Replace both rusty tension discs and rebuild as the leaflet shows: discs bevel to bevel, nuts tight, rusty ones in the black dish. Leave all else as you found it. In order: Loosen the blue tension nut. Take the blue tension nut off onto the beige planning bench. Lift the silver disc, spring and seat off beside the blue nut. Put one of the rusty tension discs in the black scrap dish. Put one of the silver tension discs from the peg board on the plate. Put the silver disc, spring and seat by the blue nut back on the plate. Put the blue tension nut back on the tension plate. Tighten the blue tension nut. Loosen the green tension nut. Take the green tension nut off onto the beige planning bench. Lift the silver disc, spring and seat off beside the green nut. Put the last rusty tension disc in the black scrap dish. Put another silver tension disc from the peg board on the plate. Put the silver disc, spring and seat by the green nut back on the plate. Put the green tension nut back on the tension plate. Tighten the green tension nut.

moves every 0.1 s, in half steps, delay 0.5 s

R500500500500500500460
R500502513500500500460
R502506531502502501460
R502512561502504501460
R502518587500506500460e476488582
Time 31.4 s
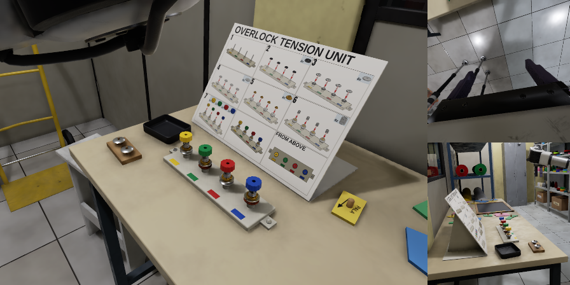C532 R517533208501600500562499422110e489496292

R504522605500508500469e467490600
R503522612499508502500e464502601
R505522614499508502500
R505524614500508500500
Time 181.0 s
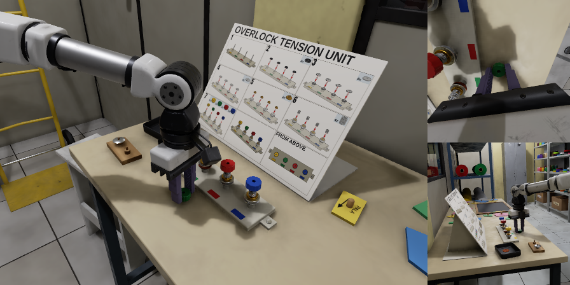C532 R490601360501600500441501420028e401525369

hold
hold
hold
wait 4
R500476500
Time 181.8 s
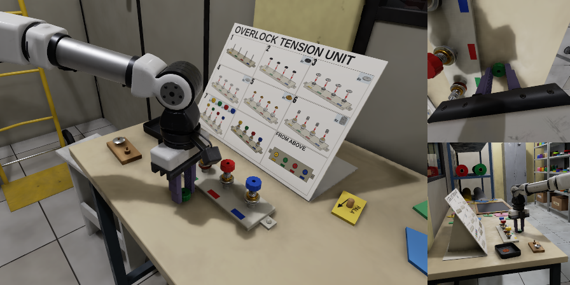C532 R490601360501600500441500420038e401525369

R502450501
R504426508500498500500
R510418517498496499500
R520428540500496500500
R530448560500494500500
R538480576500494500500
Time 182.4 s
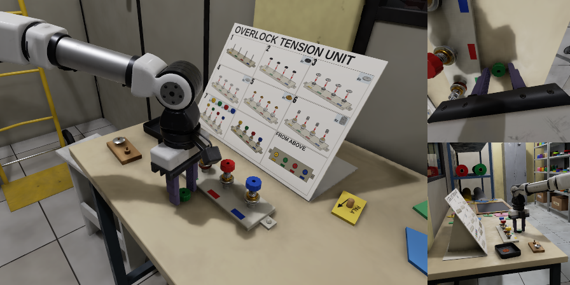C532 R490598360501600500441500420040e401522369

R538506579500494500500
R528526559500496500500
R518532533
R506524512
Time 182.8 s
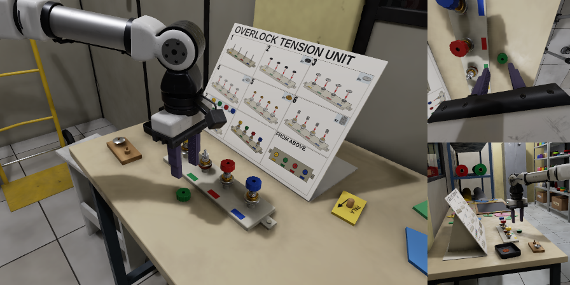C532 R492583365501600500442501418040e403515369

R502510504
hold
hold
R501516498
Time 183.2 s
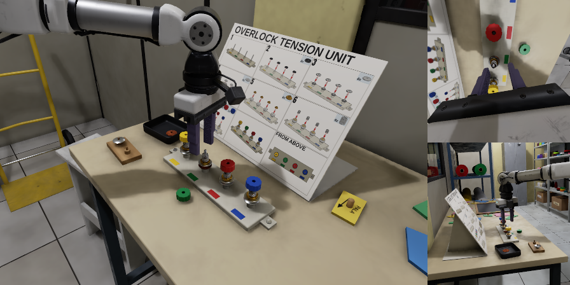C532 R499584378501600499446500416040e409518369

R502532497
R502540497
R501534498
R498522499
hold
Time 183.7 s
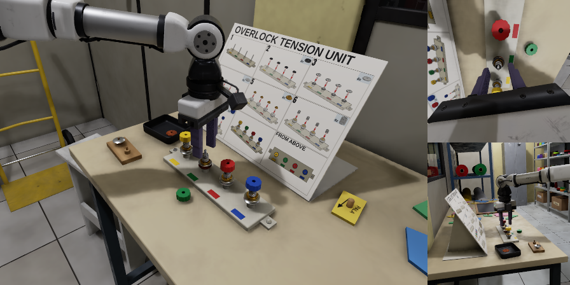C532 R500586380501600500446500416040e410519369

hold
hold
R500500500500500500485
hold
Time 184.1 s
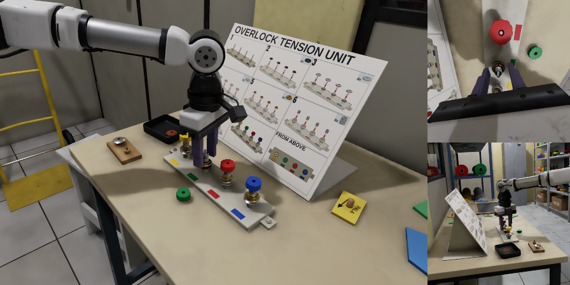C532 R500593379501600500446500416040e410522369

hold
hold
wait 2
R501496498
R501492498
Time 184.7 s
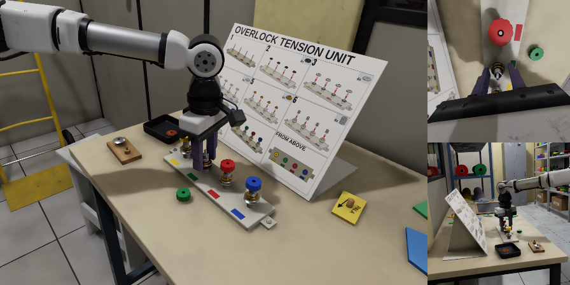C532 R500594379501600500446500416036e410522369

R500484500
R500478500
R500480500
R500488500
hold
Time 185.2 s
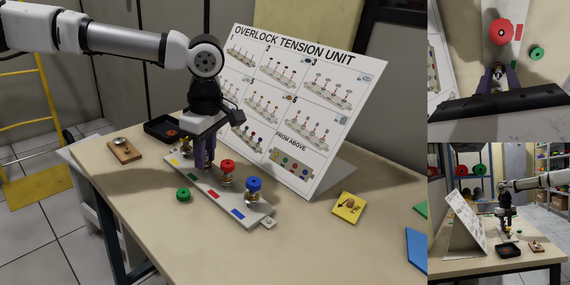C532 R500594379501600500446500416029e410522369

hold
hold
R500506500491500506500
R500512500482500511500
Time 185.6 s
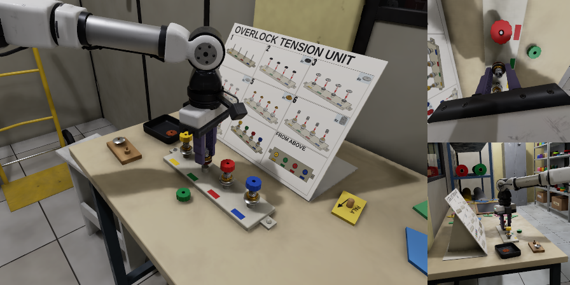C532 R500590379501600500446500416029e410520369

R500516500475500516500
R501516498477500518500
R500508497484508511500
R500500500494516505500
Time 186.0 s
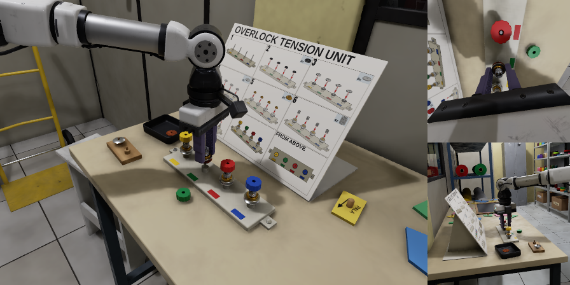C532 R500590379500600498446498416029e411521369

R500494500500520500500
R500490500501520498500
R500490500510514490500
R500488500519506484500
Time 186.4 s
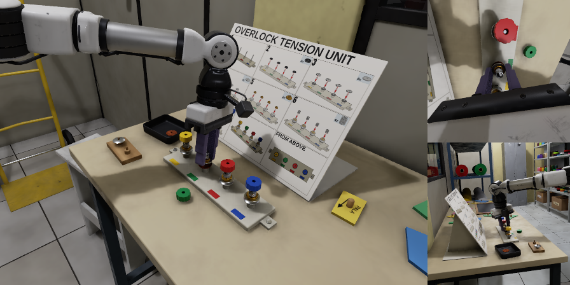C532 R500593379489598483445480419029e419524368

R500486500522500481500
R500490500519500482500
R500496500511500488500
hold
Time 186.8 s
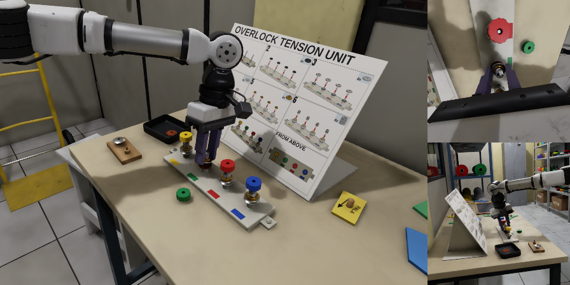C532 R500592379489598486435483426029e418523368

hold
hold
R500488500
R500474500
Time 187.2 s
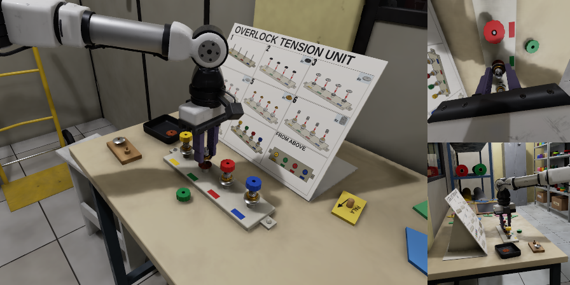C532 R500590379501600499434500425029e410520369

R500462500
R497460500
R486464495
R470472487
R447482478
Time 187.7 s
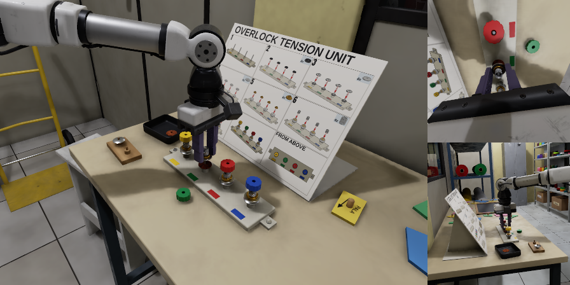C532 R500589379501600500434500425029e410519369

R430494473
R428518473
R438542476
R456566482
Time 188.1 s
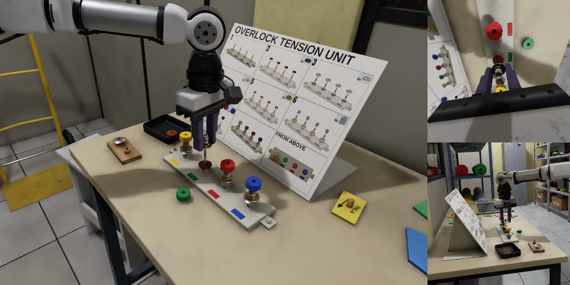C532 R498581379501600500434500425029e407515369

R471578488
R486572492
R495558496
R498544499
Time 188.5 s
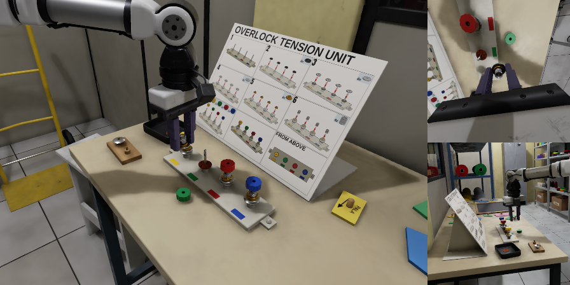C532 R485582373501600500434501425029e393515369

R499536502
R500520500
hold
hold
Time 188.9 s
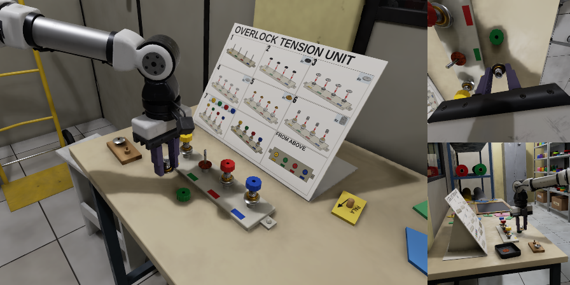C532 R480596371501600499434500425029e391521369

R500500500
R500500500500500500511
hold
hold
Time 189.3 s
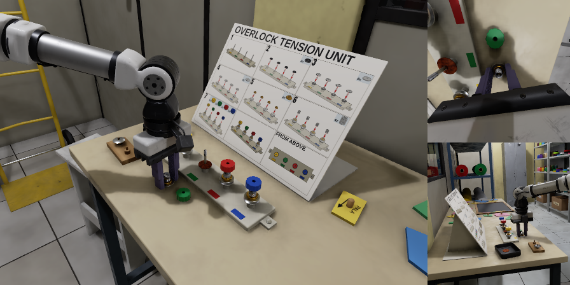C532 R480602371501600499434500425029e391524369

hold
hold
hold
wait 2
R500490500
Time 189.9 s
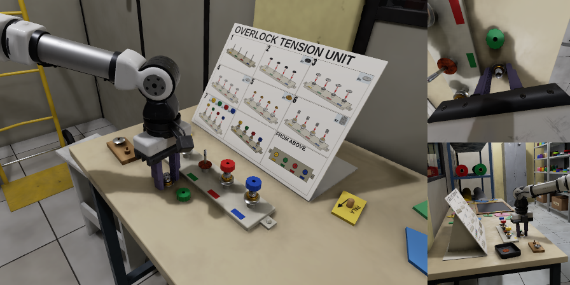C532 R480602371501600499434500425040e391524369

R500476500
R500462500
R502452501
R506436505500496500500
R514424508500490500500
R535430514500488500500
R556448522500490500500
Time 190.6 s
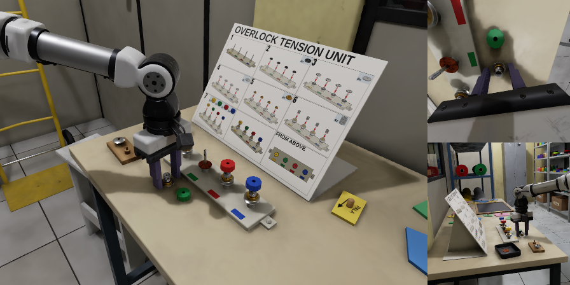C532 R480599371501600500434500425040e391521369

R574478531500490500500
R579504534500488500500
R565532526500488500500
R542548517500490500500
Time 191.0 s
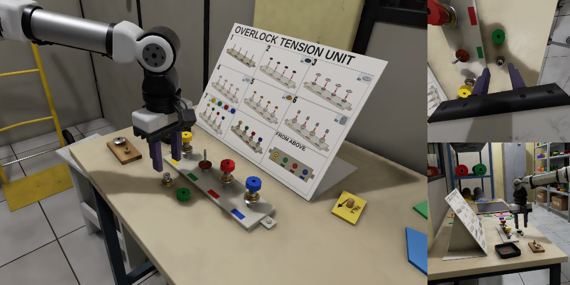C532 R482586372501600500437500422040e393515368

R520554507
R506550502
R502540501
R500530500
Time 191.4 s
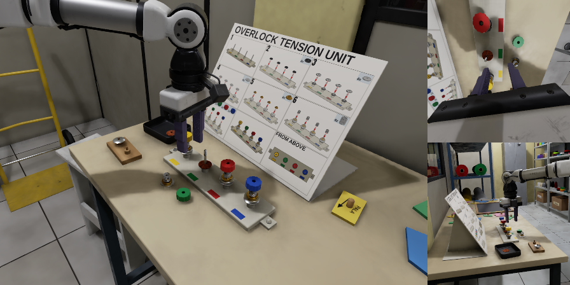C532 R496582378501600499443500418040e408515369

R500518500
hold
hold
hold
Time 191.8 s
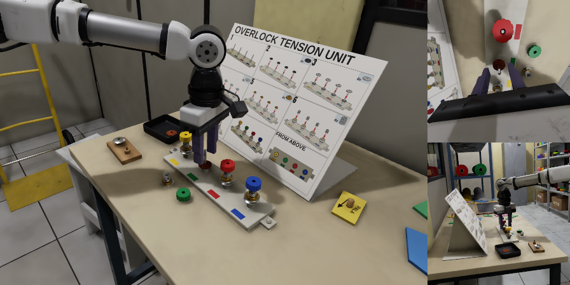C532 R500592380501600499446500416040e411520369

R500500500500500500485
hold
hold
hold
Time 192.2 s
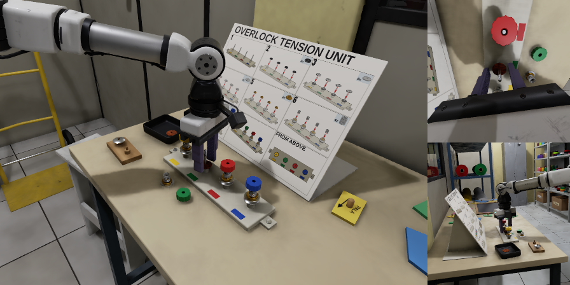C532 R500596380501600499446500416040e411522369

hold
hold
R500496503
R500490503
R499484502
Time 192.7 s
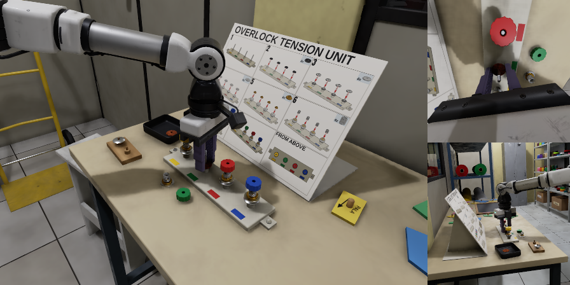C532 R500596379501600499446500416029e411522369

R499478502
R499480502
hold
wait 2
R499484502
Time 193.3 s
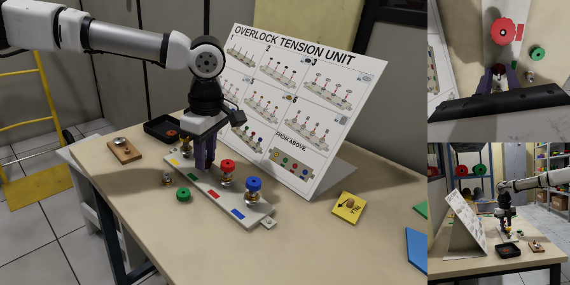C532 R500594379501600499446500416029e411520369

R499468502
R499456502
R498454503
R488460519
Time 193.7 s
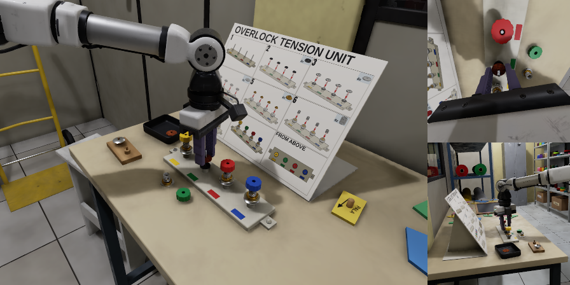C532 R500592379501600499446500416029e410520369

R476468535
R462482561
R450492580
R442500591
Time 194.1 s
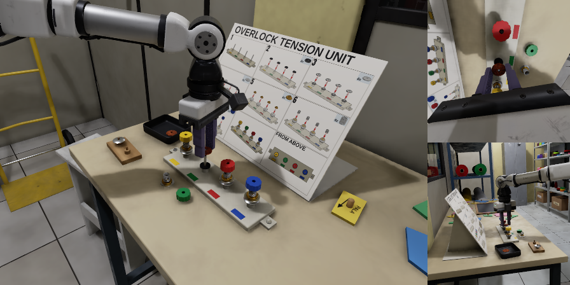C532 R500584380501600500446500416029e410516369

R439502592
R439502592
R439502594
R439502594
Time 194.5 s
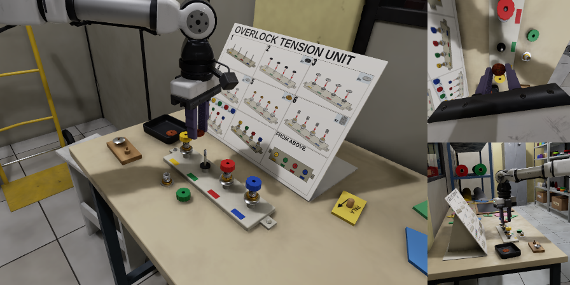C532 R493580391501600499446500416029e405514369

R442508591
R451528576
R462550557
R480556533
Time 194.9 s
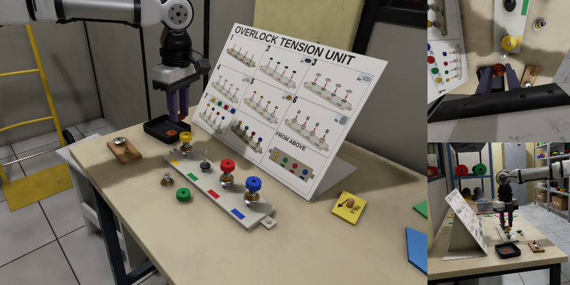C532 R481580410501600499446500416029e400515369

R492546514
R499524504
R499508502
hold
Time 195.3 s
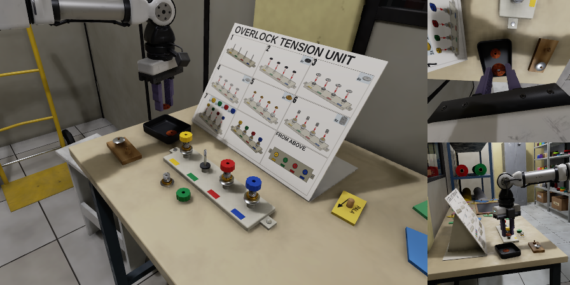C532 R471585425501600499446500416029e400519369

hold
R500518500
R500536500
R500548500
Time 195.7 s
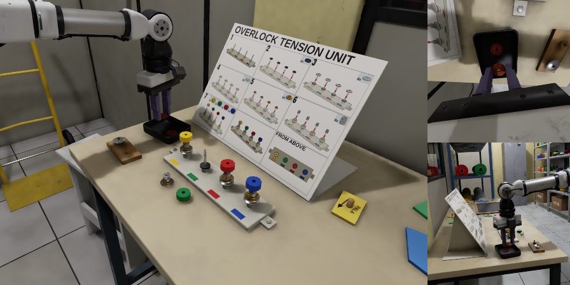C532 R470591428501600500446500416029e400522369

R500542500
R500526500
hold
hold
hold
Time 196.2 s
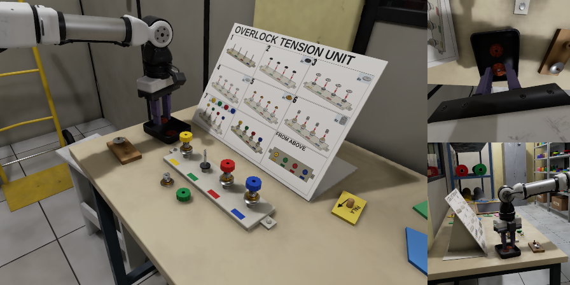C532 R470597428501600499446500416029e401525369

R500502500
R500506500
R500508500
R500508500
R500510500
R500500500
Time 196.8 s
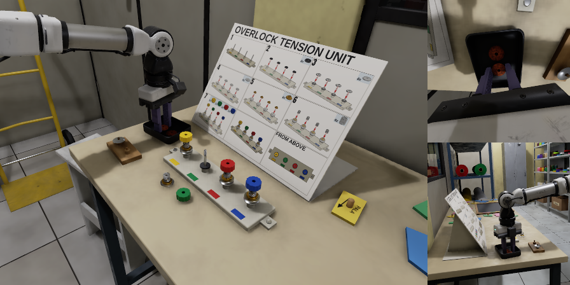C532 R470600428501600500446500416029e401527369

hold
hold
hold
hold
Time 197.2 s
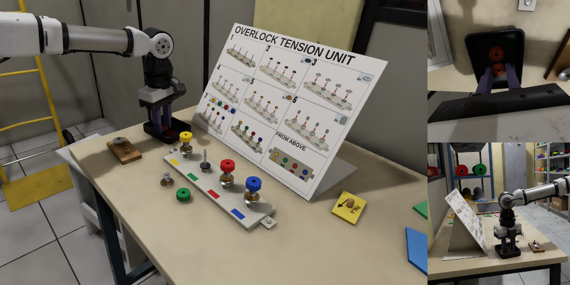C532 R470601428501600500446501416029e401527369

hold
R500500500500500500510
R500498500
hold
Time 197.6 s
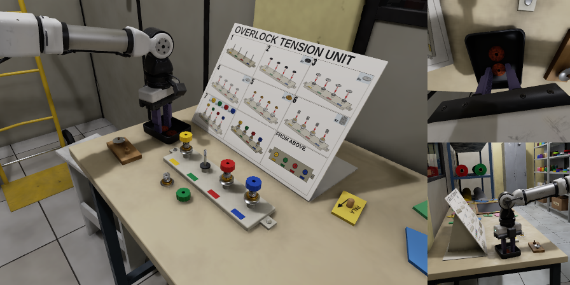C532 R470601428501600500446500416029e401527369

hold
hold
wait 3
R500476500
R497452498
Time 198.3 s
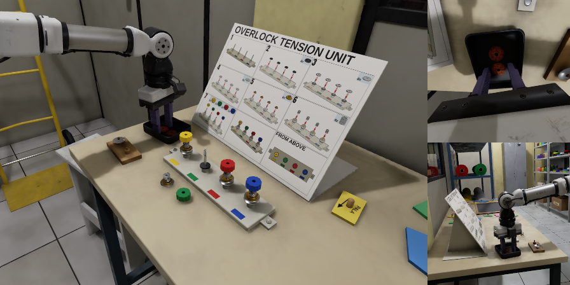C532 R470601428501600500446500416039e401527369

R484438485
R467446468
R444464445
R426484429
R417498420
R420504423
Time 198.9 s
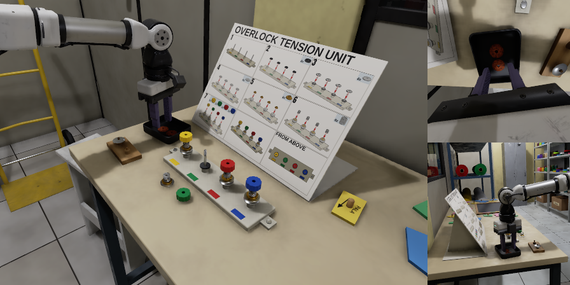C532 R468593427501600500446500416039e399523369

R438514439
R460520460
R482516481
hold
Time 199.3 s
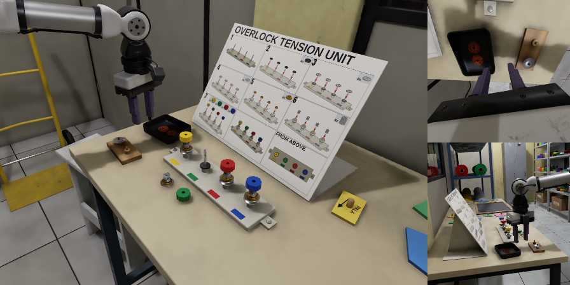C532 R455589414501600501446501416039e378517366

R500502500
hold
hold
R500512500
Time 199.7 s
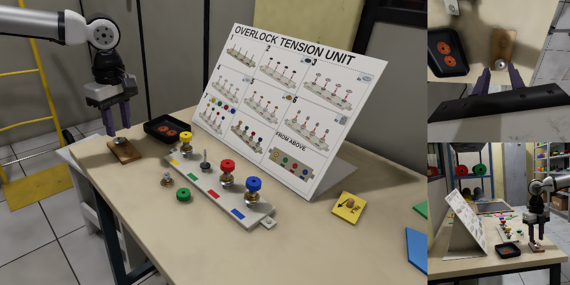C532 R446591405501600500446501416039e367516362

R499524502
R499530502
R500528500
hold
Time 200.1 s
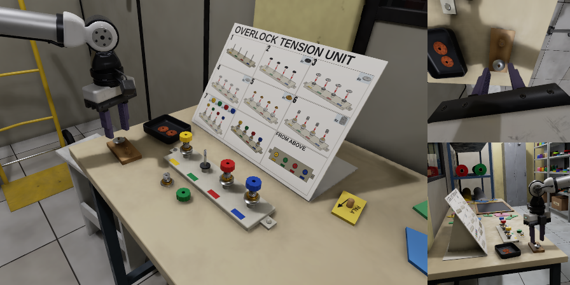C532 R446592405501600500446500416039e367517362

R500506500
hold
hold
R500500500500500500486
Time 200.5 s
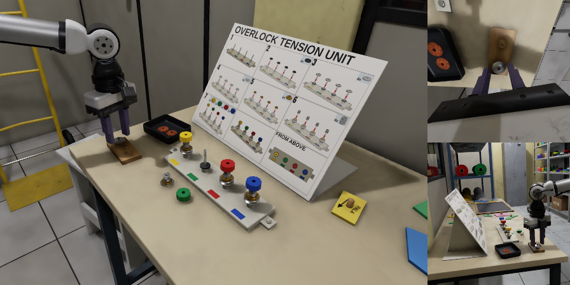C532 R445597405501600499446500416039e367519362

hold
hold
hold
hold
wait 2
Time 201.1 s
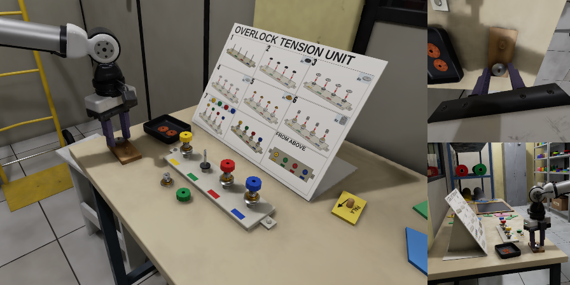C532 R445598405501600500446500416030e368520362

hold
R500482500
R501462498
R508438496
R523428490
R550438477
R575458466
R593480460
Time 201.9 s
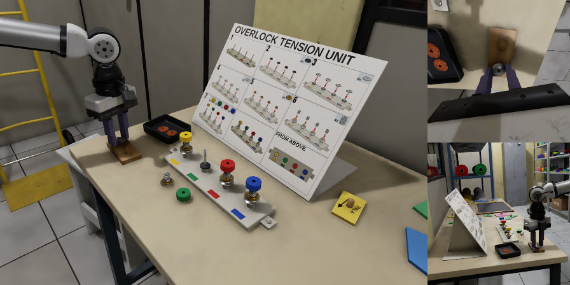C532 R446595405501600500446500416029e367518362

R599492454
R602500454
R602500454
R602500454
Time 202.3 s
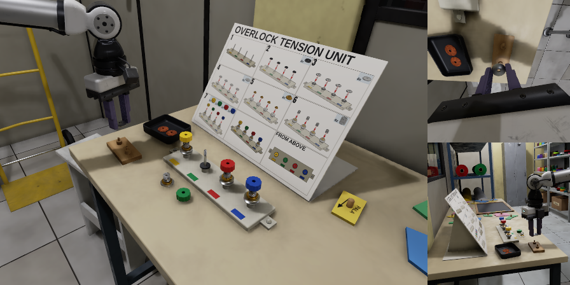C532 R452583402501600500446500416029e372511363

R600500453
R599502454
R591506458
R568514469
